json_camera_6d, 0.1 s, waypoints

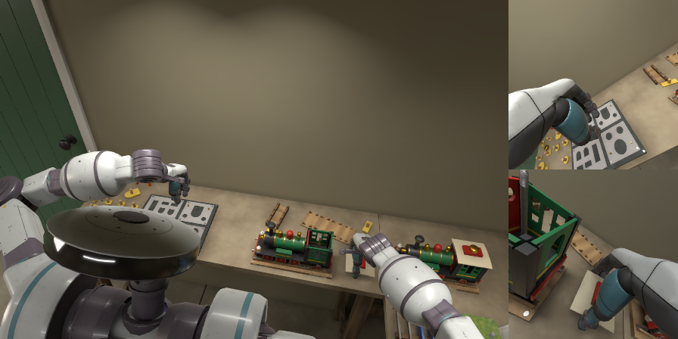R 378 339 1304, 0 76 65, 21 -63 74, 99, tips 21 0 155, 34 120 156, 9 120 154. L -262 92 1229, -1 77 64, -22 63 -75, 17, tips 21 -39 153, 33 -77 154, 9 -77 155. Base. Camera 1115, 1 -77 -64
{"right": {"position": [0.378, 0.339, 1.304], "rotation": [-0.978, -0.140, 0.157, 0.211, -0.634, 0.744], "gripper": 0.099, "thumb": [0.021, 0.000, 0.155], "index": [0.034, 0.120, 0.156], "middle": [0.009, 0.120, 0.154]}, "left": {"position": [-0.262, 0.092, 1.229], "rotation": [0.977, 0.144, -0.160, -0.215, 0.625, -0.750], "gripper": 0.017, "thumb": [0.021, -0.039, 0.153], "index": [0.033, -0.077, 0.154], "middle": [0.009, -0.077, 0.155]}, "base": [0.000, 0.000, 0.000]}

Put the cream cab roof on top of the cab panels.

{"right": {"position": [0.378, 0.335, 1.301], "rotation": [-0.979, -0.133, 0.153, 0.203, -0.629, 0.751], "gripper": 0.084, "thumb": [0.022, 0.018, 0.156], "index": [0.033, 0.112, 0.157], "middle": [0.009, 0.111, 0.154]}, "left": {"position": [-0.261, 0.091, 1.229], "rotation": [0.975, 0.148, -0.168, -0.224, 0.627, -0.746], "gripper": 0.018, "thumb": [0.021, -0.039, 0.153], "index": [0.033, -0.077, 0.154], "middle": [0.009, -0.077, 0.155]}, "base": [0.000, 0.000, 0.000]}
